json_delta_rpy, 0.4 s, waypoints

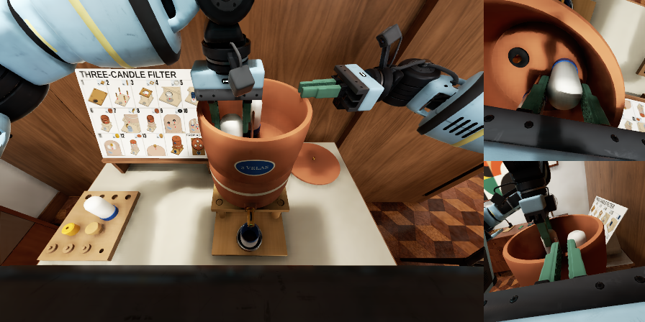R 511 -135 387, -2 100 -5, 100 2 0, 12. L 451 23 337, 0 0 -100, -3 100 0, 47. Base. Head 0 51. Camera 176 1 558, 63 0 -78, 0 -100 0

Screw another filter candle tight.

{"right": {"position": {"x": 0.2, "y": -0.3, "z": -3.9}, "rotation": {"roll": -0.6, "pitch": 0.3, "yaw": 0.0}}, "left": {"position": {"x": -0.1, "y": 0.0, "z": 0.0}, "rotation": {"roll": 0.4, "pitch": 0.0, "yaw": -47.2}, "grip": 0.52}}
